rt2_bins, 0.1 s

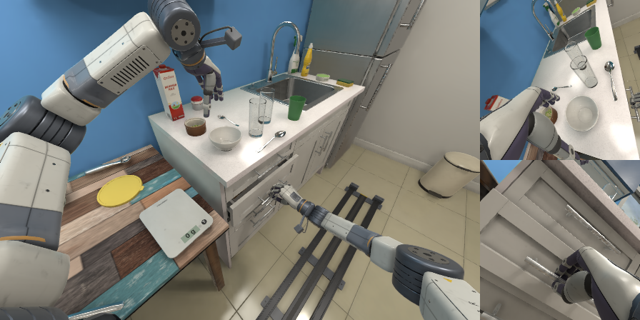R 658 -29 35, 43 63 -65, 37 54 76, 1, tips 16 40 123, 22 55 125, 4 56 124, -12 58 121, -28 55 110. L 594 196 486, 0 0 -100, -100 0 0, 96, tips 15 12 123, 21 -106 124, 4 -106 125, -13 -107 122, -28 -104 102. Base. Head 12 41. Camera 133 18 693, 74 16 -66, 21 -98 0

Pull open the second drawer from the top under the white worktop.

0 128 128 128 128 128 128 255 128 128 128 128 128 128 128 128 128 128 128 128 128 128 128 128 128 128 128 128 128 0 128 128 128 128 128 128 128 128 128 128 128 128 128 128 128 128 128 128 128 128
